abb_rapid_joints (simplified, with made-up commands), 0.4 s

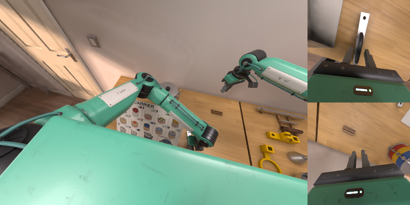R joints 84 51 -91 94 -94 85 12, 622 -307 251, 0 0 -100, -53 85 0, 16. L joints 69 -12 -113 95 67 -76 124, 300 -186 64, 0 1 -100, 17 -99 -1, 36. Torso joints 842. Base. Camera 124 14 740, 52 14 -84, 25 -97 0
T_ROB_R: MoveAbsJ [84.1,50.6,-90.6,94.3,-94.1,85.0,11.7], v10, fine, tool0;
T_ROB_R: g_MoveTo 15.8;
T_ROB_L: MoveAbsJ [68.8,-12.4,-112.6,95.0,67.3,-75.6,124.1], v10, fine, tool0;
T_ROB_L: g_MoveTo 35.6;
Set_torso [842.4];
Set_base [0.0,0.0,0.0];

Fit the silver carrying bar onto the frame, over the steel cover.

T_ROB_L: MoveAbsJ [68.8,-12.3,-112.6,95.3,66.9,-75.3,124.2], v10, fine, tool0;
T_ROB_L: g_MoveTo 0.0;
Set_base [0.0,0.1,0.0];
